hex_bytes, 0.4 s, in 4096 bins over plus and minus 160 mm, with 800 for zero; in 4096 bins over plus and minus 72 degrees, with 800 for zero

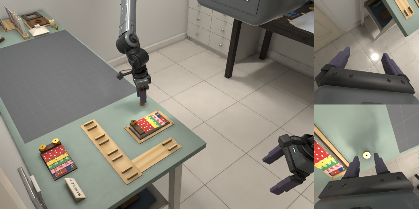R -90 784 986, 1 100 0, -32 0 95, 44. L 317 657 461, -48 88 4, 11 1 99, 94. Base. Camera 830, -1 64 77, 100 2 0

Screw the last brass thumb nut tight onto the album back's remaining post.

7FF8038367F080B7E3888800800800800800800000800800800
